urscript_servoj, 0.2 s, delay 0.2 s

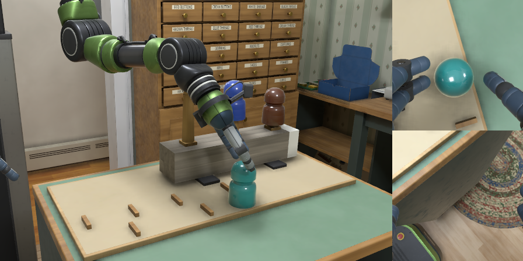R joints -11 4 91 48 -97 39, 515 -7 83, 39 43 -81, 80 -60 7, 126, tips 0 -75 146, 12 74 147, -12 74 147. L joints 17 18 78 5 -47 130, 667 449 116, 18 49 -86, 94 -34 0, 57, tips 0 37 145, 12 -37 147, -12 -37 146. Torso joints 770. Base. Camera 1310 -27 433, -83 47 -32, 49 87 2
servoj([-0.1861, 0.0709, 1.5825, 0.8400, -1.7017, 0.6740]) # right
rq_move(0) # right
set_thumb([0.000, -0.075, 0.146]) # right
set_index([0.012, 0.074, 0.147]) # right
set_middle([-0.012, 0.074, 0.147]) # right
servoj([0.2901, 0.3223, 1.3596, 0.0899, -0.8271, 2.2682]) # left
rq_move(139) # left
set_thumb([0.000, 0.037, 0.145]) # left
set_index([0.012, -0.037, 0.147]) # left
set_middle([-0.012, -0.037, 0.146]) # left
set_torso([0.770])
set_base([0.000, 0.000, 0.0000])

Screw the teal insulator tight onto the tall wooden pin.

servoj([-0.1861, 0.0716, 1.5814, 0.8400, -1.7015, 0.6738]) # right
servoj([0.2904, 0.3263, 1.2556, 0.1013, -0.7268, 2.2531]) # left
rq_move(172) # left
set_thumb([0.000, 0.024, 0.143]) # left
set_index([0.012, -0.027, 0.146]) # left
set_middle([-0.012, -0.027, 0.146]) # left
